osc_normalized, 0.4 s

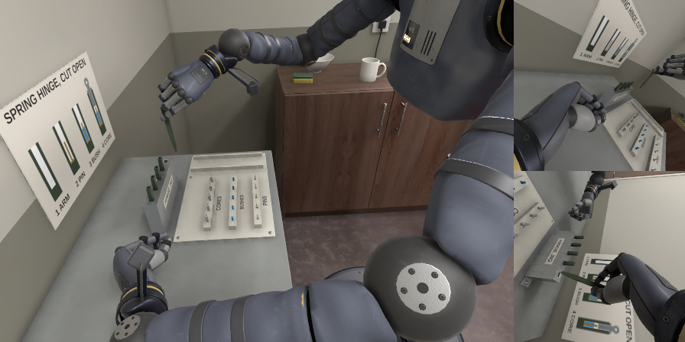R 603 -127 194, 77 -6 -63, 20 97 15, 0, tips 16 36 125, 16 57 126, 6 44 68, -10 41 61, -22 40 55. L 592 139 67, -37 -86 -34, -92 40 0, 0, tips 14 -41 124, 21 -51 126, 4 -49 125, -12 -51 122, -28 -53 110. Base. Camera 436 547 499, -4 -81 -58, -100 7 -3

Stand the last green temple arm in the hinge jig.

[0.084, 0.112, -0.029, -0.219, -0.210, 0.218, 1.00, 0.000, 0.000, 0.000, 0.000, 0.000, 0.000, 0.000, 0.000, 0.000, 0.000, 0.000, 0.000, 0.000, 0.000, 0.000, 0.000, 0.000, 0.000, 0.000, 0.000, 0.000, 1.00, 0.000, 0.000, 0.000, 0.000, 0.000, 0.000, 0.000, 0.000, 0.000, 0.000, 0.000, 0.000, 0.000, 0.000, 0.000, 0.000, 0.000, 0.000]
